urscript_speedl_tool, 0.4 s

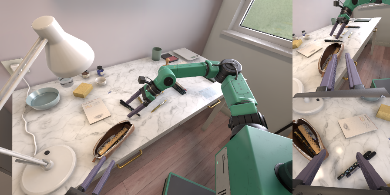R -45 474 422, -69 70 -17, -19 5 98, 80. L -89 438 156, 31 25 92, 94 4 -33, 21. Camera 539, 5 68 73, 100 -8 0

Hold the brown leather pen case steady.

speedl(in_tool([0.003, -0.052, 0.001, 0.51, 0.08, -0.51]), a=5) # right
rq_move(0) # right
speedl(in_tool([-0.020, -0.073, -0.010, -0.11, -0.39, 0.11]), a=5) # left
rq_move(189) # left
